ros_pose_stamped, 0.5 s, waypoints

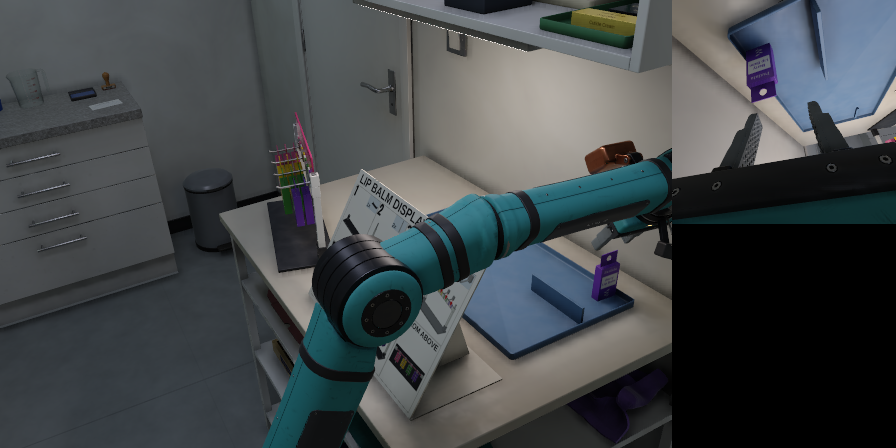R 883 -35 167, 16 55 -82, -95 30 1, 53. Base. Camera -73 -607 809, 46 74 -49, 82 -56 -8
pose: {position: {x: 0.8834, y: -0.0350, z: 0.1666}, orientation: {x: -0.564, y: 0.769, z: 0.182, w: 0.240}}
gripper: {position: 0.0531}
base: {forward: 0.0000, left: 0.0000, turn_left: 0.000}

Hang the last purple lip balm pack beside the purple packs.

pose: {position: {x: 0.9144, y: -0.0398, z: 0.1374}, orientation: {x: -0.602, y: 0.737, z: 0.194, w: 0.239}}
base: {forward: 0.0000, left: -0.0002, turn_left: 0.000}
